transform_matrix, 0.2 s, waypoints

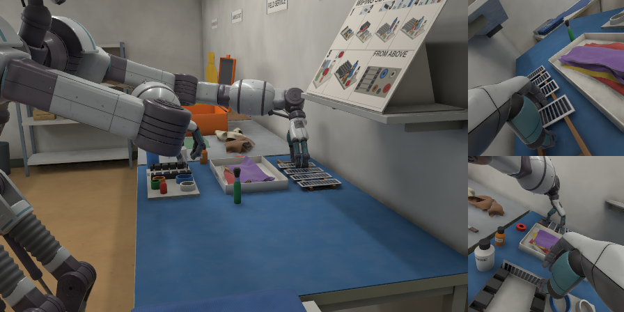R 439 326 92, 1 15 -99, 94 33 6, 28, tips 22 34 153, 30 82 155, 6 82 154. L 823 491 23, 1 -2 -100, -29 96 -2, 63, tips 21 -16 153, 30 -100 154, 6 -100 154. Base. Camera 847 -1097 455, -16 96 -25, 99 16 -2
right matrix: -0.335 0.942 0.008 0.439 0.932 0.331 0.147 0.326 0.135 0.057 -0.989 0.092; gripper: 0.028; thumb: 0.022 0.034 0.153; index: 0.030 0.082 0.155; middle: 0.006 0.082 0.154
left matrix: -0.957 -0.291 0.012 0.823 -0.291 0.956 -0.017 0.491 -0.006 -0.020 -1.000 0.023; gripper: 0.063; thumb: 0.021 -0.016 0.153; index: 0.030 -0.100 0.154; middle: 0.006 -0.100 0.154
base: 0.000 0.000 0.000

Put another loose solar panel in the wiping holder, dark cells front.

right matrix: -0.336 0.942 0.015 0.439 0.933 0.331 0.141 0.326 0.128 0.061 -0.990 0.092
left matrix: -0.957 -0.291 0.011 0.823 -0.291 0.956 -0.017 0.492 -0.006 -0.020 -1.000 0.022; thumb: 0.021 -0.017 0.153; middle: 0.006 -0.101 0.154
base: 0.000 0.000 0.001
